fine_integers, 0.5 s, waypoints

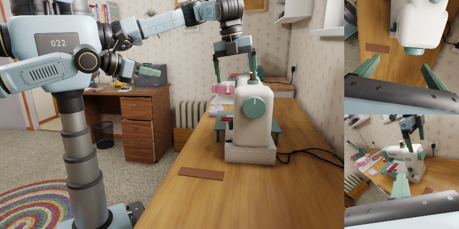R 357 264 1119, -4 96 -29, 100 2 -8, 0. L 443 508 1090, 7 12 -99, 70 70 13, 100. Camera 1044 12 1210, -88 38 -30, 41 91 -5
35696,26373,111885,-14390,-13769,-9728,0,44290,50830,109047,11893,28848,2156,10000

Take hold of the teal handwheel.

33052,35901,112346,-13489,-13175,-11345,24,48842,53123,105879,10625,31842,4732,10000
